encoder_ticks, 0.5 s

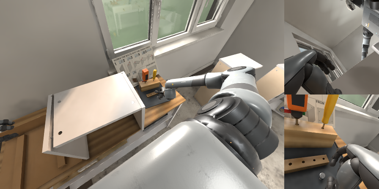R joints 19 78 -60 90 -161 37 -63, 469 -457 794, 20 16 -97, 64 -77 0, 13, tips 17 26 107, 26 67 109, 6 43 75, -13 40 67. L joints 42 79 -79 67 15 98 53, 492 335 1116, 3 -86 -50, -1 50 -86, 49, tips 17 -14 123, 27 -80 125, 6 -80 124, -13 -40 67. Torso joints 768. Base. Head -33 54. Camera 112 -40 1519, 50 -32 -80, -54 -84 0
2264,2930,1368,3075,215,2465,1337,13,17,26,107,26,67,109,6,43,75,-13,40,67,2522,2944,1151,2813,2214,3165,2646,49,17,-14,123,27,-80,125,6,-80,124,-13,-40,67,768,0,0,2048,1678,2657

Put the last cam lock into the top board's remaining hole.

2259,2918,1383,3085,218,2526,1374,13,17,25,107,26,66,109,6,44,75,-13,40,66,2522,2944,1151,2812,2214,3166,2646,50,17,-14,123,26,-80,125,6,-79,124,-13,-40,67,768,0,0,2048,1678,2657
